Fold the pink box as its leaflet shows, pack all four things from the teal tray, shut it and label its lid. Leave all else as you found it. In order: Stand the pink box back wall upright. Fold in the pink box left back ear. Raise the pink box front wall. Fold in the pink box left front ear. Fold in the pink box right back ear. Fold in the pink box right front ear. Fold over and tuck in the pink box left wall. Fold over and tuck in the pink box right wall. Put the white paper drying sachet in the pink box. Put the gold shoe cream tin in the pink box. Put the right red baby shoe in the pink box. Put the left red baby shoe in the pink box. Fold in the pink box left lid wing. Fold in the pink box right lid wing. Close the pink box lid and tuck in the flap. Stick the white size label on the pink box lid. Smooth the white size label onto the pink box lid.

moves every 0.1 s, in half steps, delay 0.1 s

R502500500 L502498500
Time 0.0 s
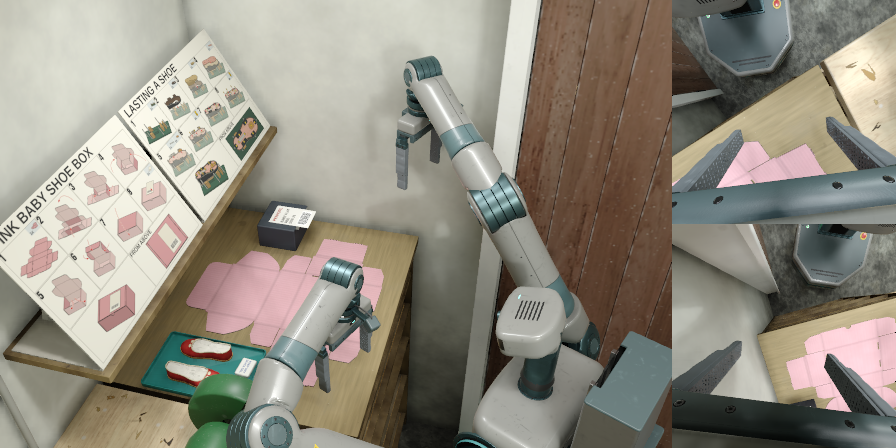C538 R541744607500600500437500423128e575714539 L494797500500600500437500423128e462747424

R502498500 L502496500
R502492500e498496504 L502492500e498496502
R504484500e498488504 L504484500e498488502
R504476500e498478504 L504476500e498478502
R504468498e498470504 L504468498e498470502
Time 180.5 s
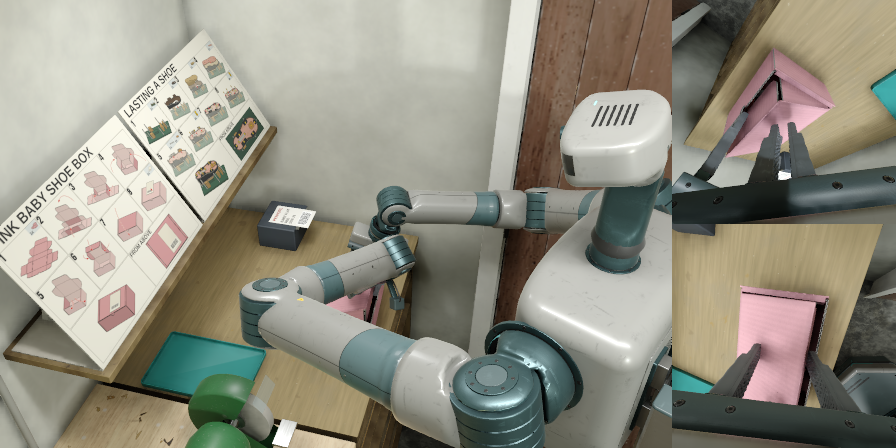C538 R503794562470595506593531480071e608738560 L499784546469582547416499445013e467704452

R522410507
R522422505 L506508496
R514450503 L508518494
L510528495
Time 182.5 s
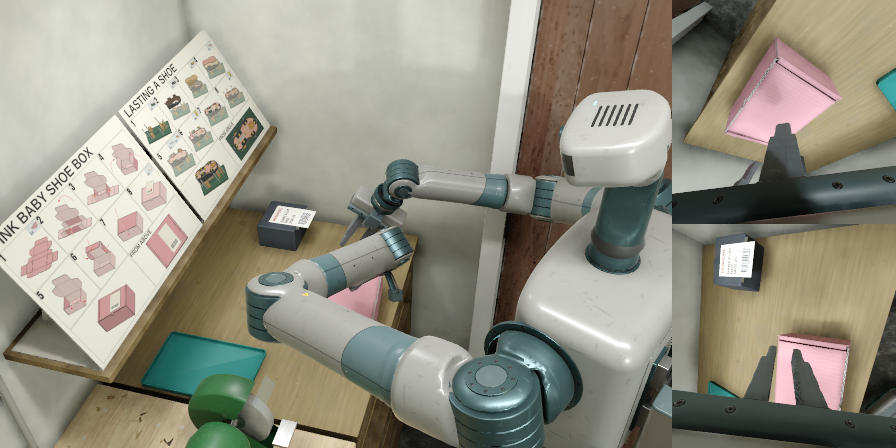C538 R495779585451585520582553477024e613733563 L498782552469584545417500445000e470701456

R465518590525518544500 L456440571492496496500
R471524580525518544500 L471454550
R477528577523518543500
R480532571523516543500 L496490506
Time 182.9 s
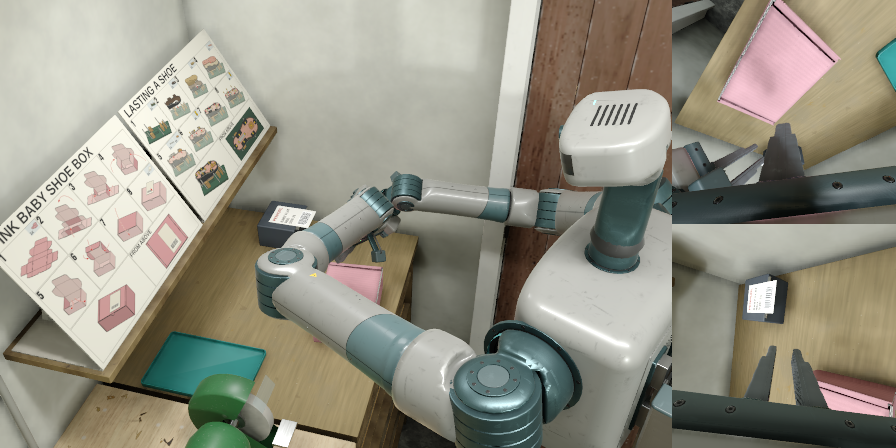C538 R489782601435567536564574479024e616740559 L490772565471587540418500443000e474695462

R484534569523516543500
R484534567525516544500
R486534567525518544500
R486534567526518542500 L500498496
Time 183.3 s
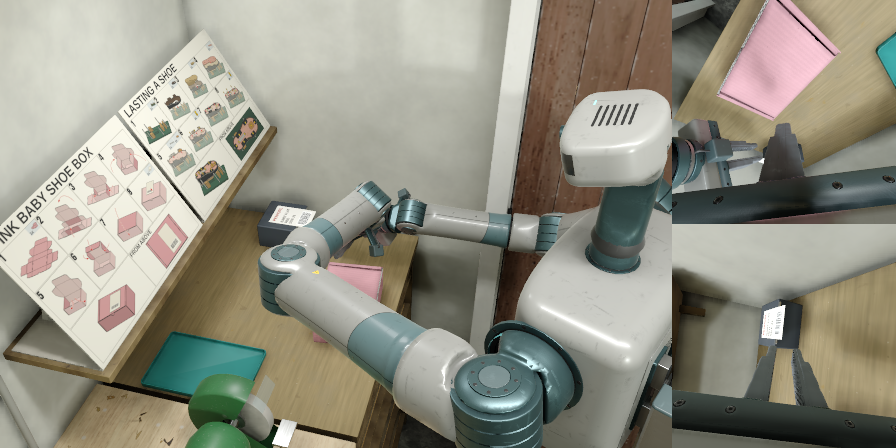C538 R485788614426544550542589484024e615751549 L490771566471587541418500443000e475694462

R488536561524518539500
R492530538516512527500
R497520514
R500506500
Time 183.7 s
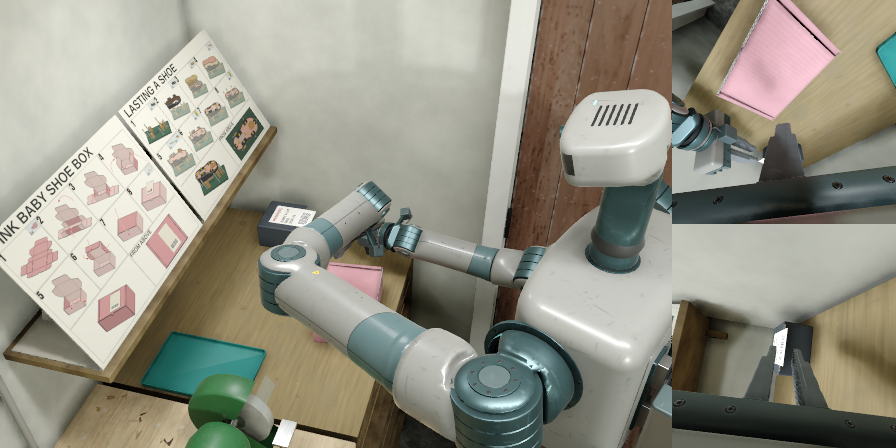C538 R483793625423520561520598493024e602762533 L490772566471587541418500443000e475694462

hold
R502498498500502502500
hold
hold
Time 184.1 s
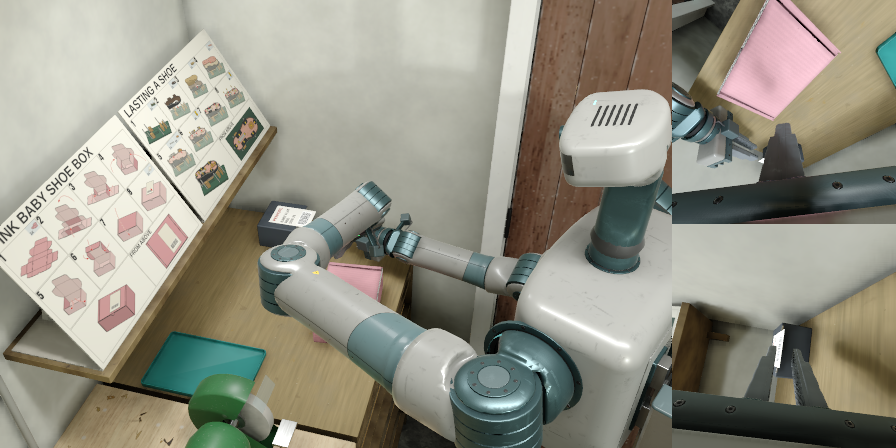C538 R483795626424518562518598495024e599764530 L490771566471587541418500443000e475694462

hold
R500496496
hold
R500494496
R500494496 L500496496
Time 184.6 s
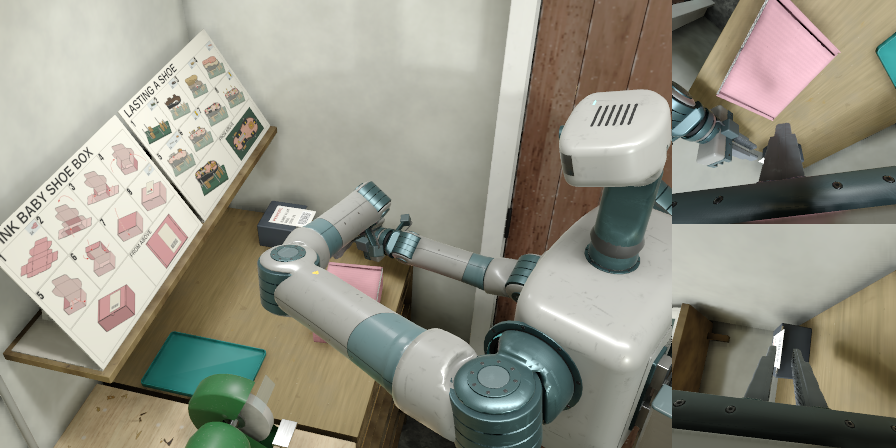C538 R483795626424517562518598494024e599764530 L490772566471587541418500443000e475694462

hold
R500494496
hold
L500498496
hold
